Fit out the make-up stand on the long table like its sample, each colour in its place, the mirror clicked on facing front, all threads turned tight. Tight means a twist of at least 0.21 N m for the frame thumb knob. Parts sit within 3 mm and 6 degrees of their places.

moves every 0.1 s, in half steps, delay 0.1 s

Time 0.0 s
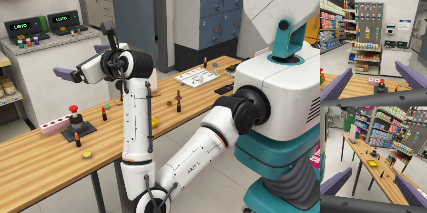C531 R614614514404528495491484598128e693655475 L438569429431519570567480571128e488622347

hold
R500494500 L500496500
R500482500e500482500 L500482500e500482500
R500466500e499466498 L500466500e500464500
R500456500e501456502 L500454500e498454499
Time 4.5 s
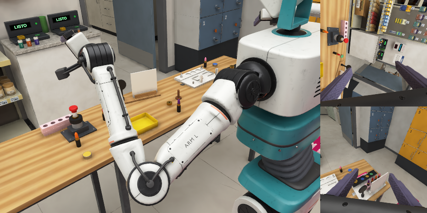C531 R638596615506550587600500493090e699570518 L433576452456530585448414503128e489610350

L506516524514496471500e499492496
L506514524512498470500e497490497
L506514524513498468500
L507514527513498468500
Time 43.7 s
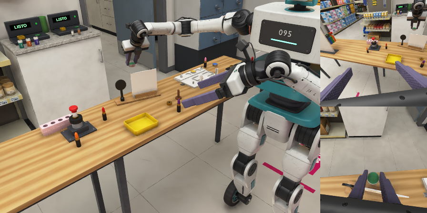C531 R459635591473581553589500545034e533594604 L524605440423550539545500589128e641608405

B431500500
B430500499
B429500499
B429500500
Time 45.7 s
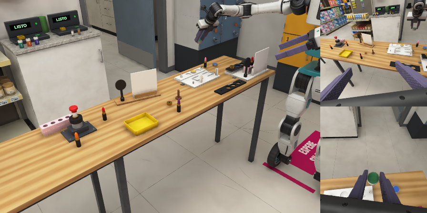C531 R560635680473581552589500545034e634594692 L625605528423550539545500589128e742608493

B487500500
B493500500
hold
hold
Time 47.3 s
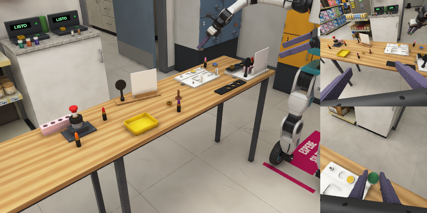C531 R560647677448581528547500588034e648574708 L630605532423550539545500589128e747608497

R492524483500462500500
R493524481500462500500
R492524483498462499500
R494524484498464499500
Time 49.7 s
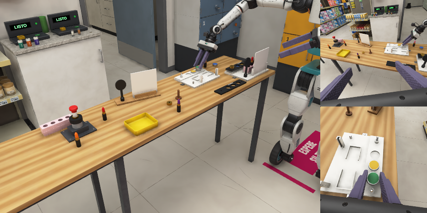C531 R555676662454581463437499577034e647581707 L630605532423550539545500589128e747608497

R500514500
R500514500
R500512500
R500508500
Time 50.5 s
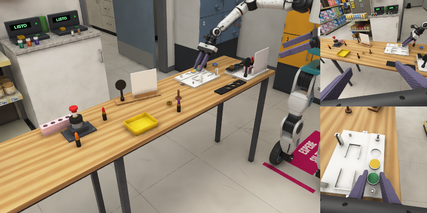C531 R555679662454581463437499577034e646584707 L630605532423550539545500589128e747608497

R500504500500500500500
hold
hold
hold
R502500499
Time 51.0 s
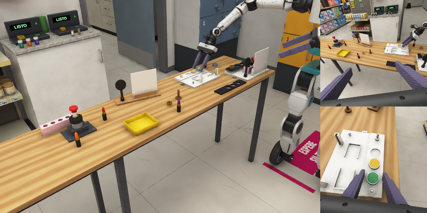C531 R555679662454581463437499578052e646584707 L630605532423550539545500589128e747608497

R506484502500498500500
R511464507500496500507
R522446518498492499500
R535436530498488499512
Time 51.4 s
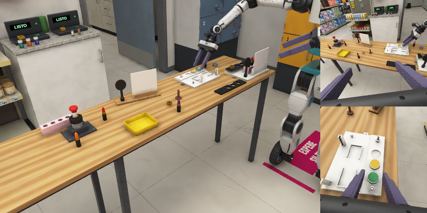C531 R557674663455581462435500576052e647580708 L630605532423550539545500589128e747608497

R545434539499486502500
R554438546498484501506
R562454552498480499500
R569472558498478499500
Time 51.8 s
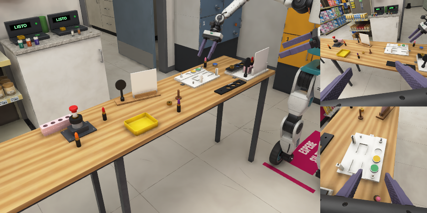C531 R568660673459580456427499568066e655564712 L630605532423550539545500589128e747608497

R572488561498476499500
R572498561498476499500
R572510561498478499500
R567524558498478501500
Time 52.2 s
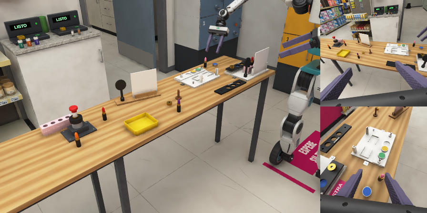C531 R584658687467579449416500555066e665559718 L630605532423550539545500589128e747608497

R543548539500484500500
R519566515
R505562504
R499542502
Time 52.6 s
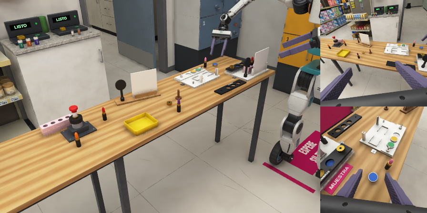C531 R592669693471579445412500547066e667564720 L630605532423550539545500589128e747608497

R499522502
hold
R500500500
hold
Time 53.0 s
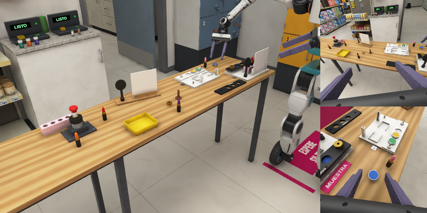C531 R592673694471579446412500547066e664568719 L630605532423550539545500589128e747608497

R498502499
R492518492
R488534482499500502500
R489540480
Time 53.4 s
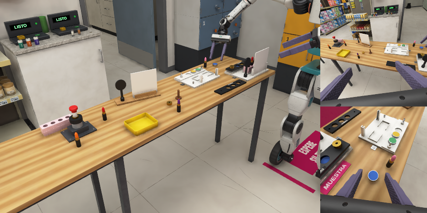C531 R591676692471579446412500547066e663569719 L630605532423550539545500589128e747608497

R490536483
R494522492
hold
hold
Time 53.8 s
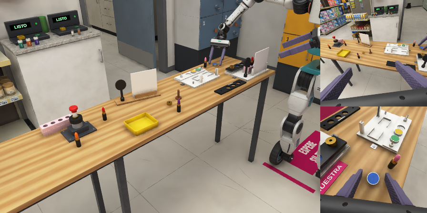C531 R590682689471579446412500547066e659573717 L630605532423550539545500589128e747608497

hold
R500500500500500500464
hold
hold
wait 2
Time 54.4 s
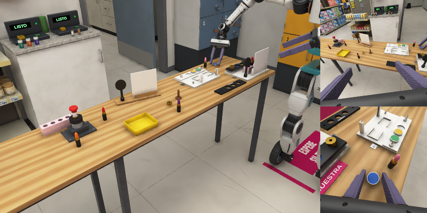C531 R590682689471579446412500547048e659573717 L630605532423550539545500589128e747608497

hold
R501492498
R500478500500500500495
R502464501
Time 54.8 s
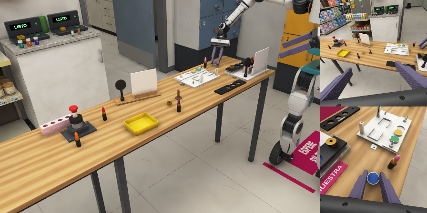C531 R590681689471579446412500547035e659573717 L630605532423550539545500589128e747608497

R502456501
R500456500e524480511
R500464500
R500476500
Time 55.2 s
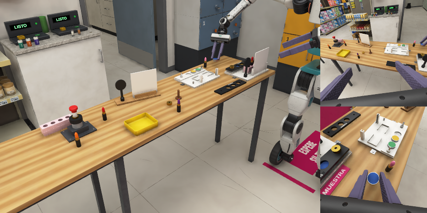C531 R590672689471579446412499547034e664568719 L630605532423550539545500589128e747608497

hold
hold
R499500498
hold
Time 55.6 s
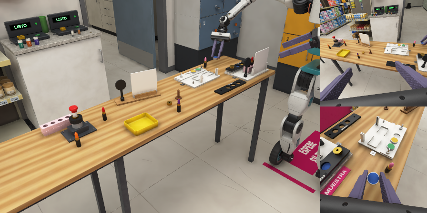C531 R590670690471579446412500547034e665567720 L630605532423550539545500589128e747608497

R500488500
R500468500
R488454491501502498500
R468450473501510498500
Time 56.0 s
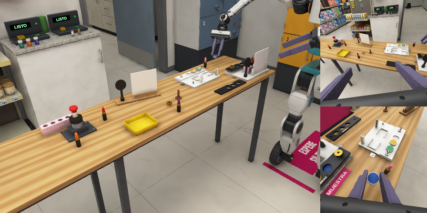C531 R589665689471579446412500547034e667565720 L630605532423550539545500589128e747608497

R446462454500518500500
R427482443499524502500
R418496436499526502500
R417502434499528502500
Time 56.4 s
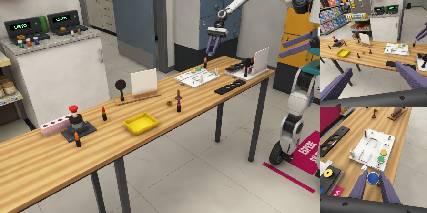C531 R576658678464579451420500559034e663562717 L630605532423550539545500589128e747608497

R419500434499528502500
R422498437499526502500
R425498440500524500500
R432500444498522499500
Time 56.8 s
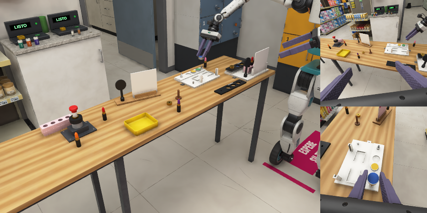C531 R559659664454579459433500574034e652566711 L630605532423550539545500589128e747608497

R437500450498522501500
R437504451499522504500
R432512454501524502500e473626462
R439528458501522502500
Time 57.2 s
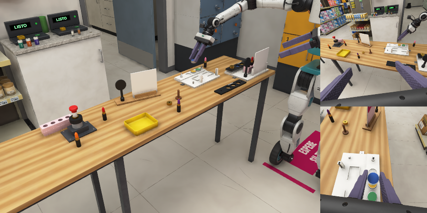C531 R545660653449579466446500584034e646583706 L630605532423550539545500589128e747608497

R462552471501512502500
R484566489499504502500
R496556499
R500538500
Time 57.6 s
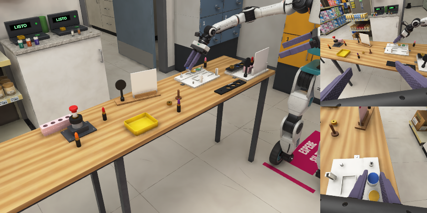C531 R538672647446579470453501588034e642602697 L630605532423550539545500589128e747608497

R500516500
hold
hold
hold
R499506502
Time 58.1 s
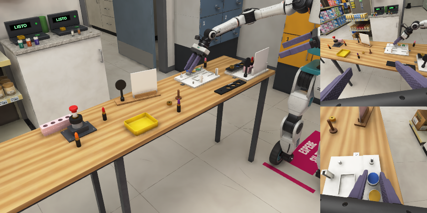C531 R538675647445578471453500588034e642604695 L630605532423550539545500589128e747608497

R499512502
R499514502
R500514500
R500514500
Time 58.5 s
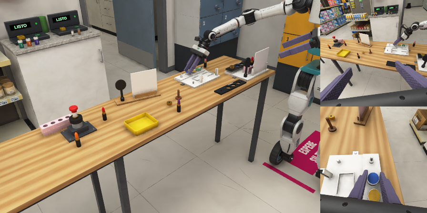C531 R537677648445578470453500588034e642605695 L630605532423550539545500589128e747608497

R500512500
R500508500
hold
hold
R502504501500500500517
